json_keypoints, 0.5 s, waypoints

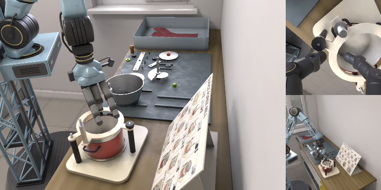R 374 -377 163, 0 0 -100, 41 -91 0, 35, tips 0 -27 174, 30 125 157, 0 32 178, -30 122 159. Base. Camera 495 -1170 711, 6 83 -56, 99 -12 -7
{"arm": {"points": [373.4, -376.4, 282.9, 362.5, -351.5, 162.9, 385.3, -401.6, 163.0], "thumb": [0.0, -26.6, 174.4], "index": [30.3, 124.6, 156.8], "middle": [0.0, 31.8, 177.9], "ring": [-30.3, 122.5, 159.0]}, "base": [0.0, 0.0, 0.000]}

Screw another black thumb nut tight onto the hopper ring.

{"arm": {"points": [409.0, -354.4, 282.1, 395.2, -324.5, 162.1, 422.6, -384.3, 162.1], "thumb": [0.0, -36.9, 176.6], "index": [30.3, 123.8, 157.1], "middle": [0.0, 31.8, 177.8], "ring": [-30.3, 125.6, 155.9]}}
